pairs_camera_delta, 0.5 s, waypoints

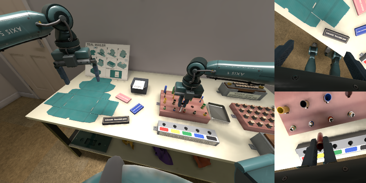R 229 66 521, 1 76 65, 98 13 -17, 14. L -226 -49 423, 0 77 64, 98 -12 15, 110. Base. Camera 512, 0 -77 -64

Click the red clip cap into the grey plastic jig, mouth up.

R: position x=-85 y=+51 z=-19 rotation rx=-0.2 ry=-0.2 rz=+0.2 grip=-13 | L: position x=+0 y=+0 z=+0 | base forward=+0 left=+0 turn_left=+0.0
